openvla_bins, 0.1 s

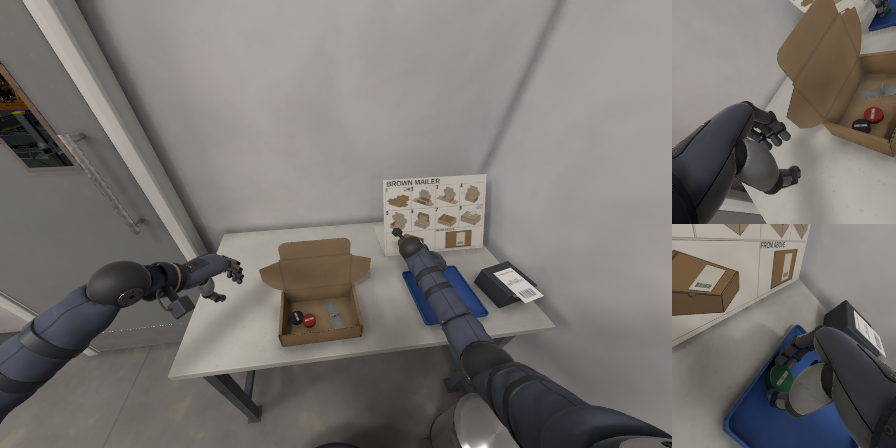R 327 177 810, 8 75 66, 92 -30 23, 33, tips 15 23 125, 24 69 125, 6 72 125, -10 40 61, -21 40 54. L -261 157 550, 8 66 74, -46 69 -57, 36, tips 15 -21 124, 21 -72 125, 4 -72 125, -12 -73 121, -27 -75 109. Base. Camera 1457, 0 -77 -64

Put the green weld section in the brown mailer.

128 121 122 128 127 127 48 128 128 128 128 128 128 128 128 128 128 128 128 128 128 127 128 128 128 128 128 128 96 128 128 128 128 128 128 128 128 128 128 128 128 128 128 128 128 128 128
